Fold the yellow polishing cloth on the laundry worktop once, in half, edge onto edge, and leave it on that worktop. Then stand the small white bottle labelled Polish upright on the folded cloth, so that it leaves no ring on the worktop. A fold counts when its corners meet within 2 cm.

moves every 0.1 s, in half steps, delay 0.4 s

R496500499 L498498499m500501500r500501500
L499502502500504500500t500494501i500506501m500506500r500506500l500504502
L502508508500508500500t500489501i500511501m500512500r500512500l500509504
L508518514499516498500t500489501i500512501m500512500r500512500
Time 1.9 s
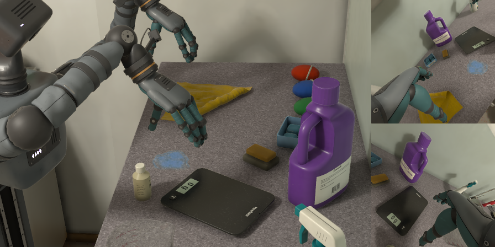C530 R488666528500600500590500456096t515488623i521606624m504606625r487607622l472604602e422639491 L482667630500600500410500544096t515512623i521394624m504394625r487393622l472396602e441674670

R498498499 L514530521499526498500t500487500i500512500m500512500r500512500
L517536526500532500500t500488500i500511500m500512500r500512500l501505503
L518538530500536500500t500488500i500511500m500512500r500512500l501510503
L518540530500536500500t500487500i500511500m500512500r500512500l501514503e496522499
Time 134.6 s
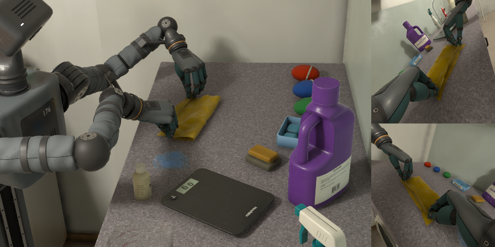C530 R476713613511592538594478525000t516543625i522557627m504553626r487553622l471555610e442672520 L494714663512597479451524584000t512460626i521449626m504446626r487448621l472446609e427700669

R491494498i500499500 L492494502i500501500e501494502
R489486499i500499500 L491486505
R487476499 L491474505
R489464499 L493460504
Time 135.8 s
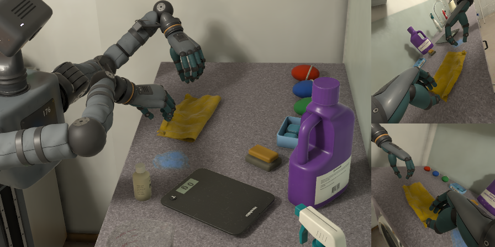C530 R472700613512592538594478525020t515529624i521564625m504565625r487565621l472567610e441661519 L491700665512597479451524584021t515471625i521435625m504435625r487435622l472433609e429693671

R495490489498502499500e495480497
R495478474494504500500e487452491
R494462454489508499500e473418484
R492448438485512498500e459400478
R493442425483514498500e450404474
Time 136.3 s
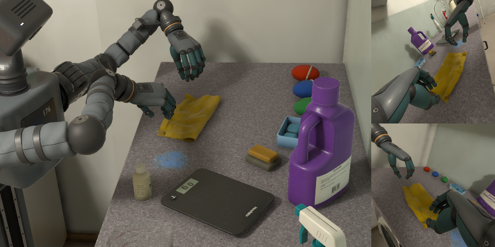C530 R472700613512592538594477525020t515529624i521564625m504565625r487565621l472567610e441661519 L491700665512597479451524584021t515471625i521435625m504435625r487435622l472433609e429693671

R491442420484516500500e446420469
R489448412485516500500e452446459
R490456408486516502500
R489466404488516503500
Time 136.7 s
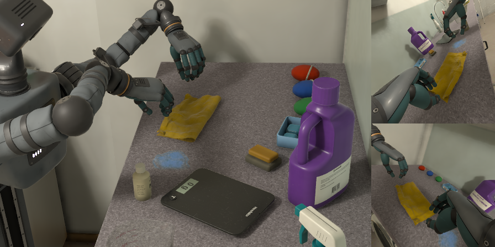C530 R471691601515594529596478520020t515529624i521564625m504565625r487565621l472567610e432640513 L491700665512597479451524584021t515471625i521435625m504435625r487435622l472433609e429693671

R488472402488518503500
R486474400488518503500
R486474400491518505500
R488474400491518505500e465506447
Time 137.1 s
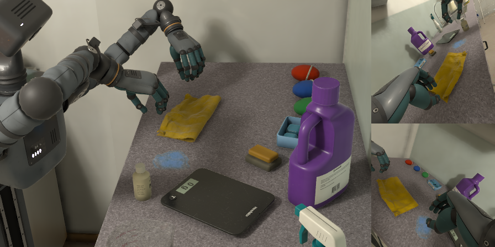C530 R470680581518597517598481510020t515529624i521564625m504565625r487565621l472567610e422631502 L491700665512597479451524584021t515471625i521435625m504435625r487435622l472433609e429693671

R488476402489516505500
R486478402491516505500
R484478401492518502500
R479480400494516502500
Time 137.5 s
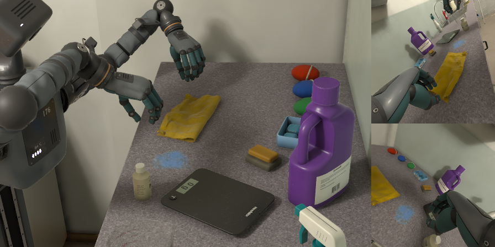C530 R467674559517598508599483498020t515529624i521564625m504565625r487565621l472567610e412631489 L491700665512597479451524584021t515471625i521435625m504435625r487435622l472433609e429693671

R475482399495516503500
R473486400497516503500
R471488400499514502500e439524458
R471490400501514504500e438528463
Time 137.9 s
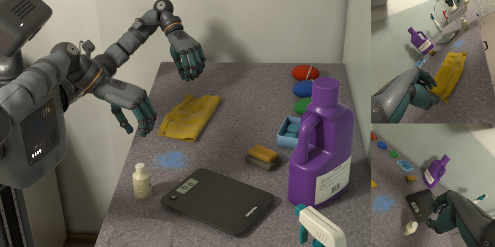C530 R465670537515599500598485486020t515529624i521564625m504565625r487565621l472567610e402634478 L491700665512597479451524584021t515471625i521435625m504435625r487435622l472433609e429693671

R472488402501514502500e442530468
R473488406501514502500
R473490414501514502500
R479494435499510502500
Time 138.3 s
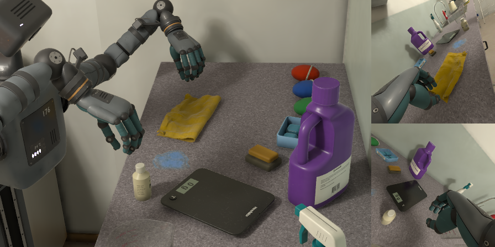C530 R459667515512599497596487476020t515529624i521564625m504565625r487565621l472567610e388640468 L491700665512597479451524584021t515471625i521435625m504435625r487435622l472433609e429693671

R487494458498506501500
R492496479
hold
hold
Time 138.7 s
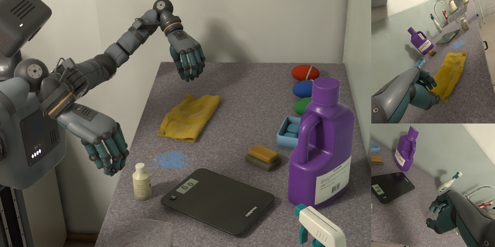C530 R454665497510599497594489467020t515529624i521564625m504565625r487565621l472567610e380645464 L491700665512597479451524584021t515471625i521435625m504435625r487435622l472433609e429693671

R498500501
hold
hold
hold
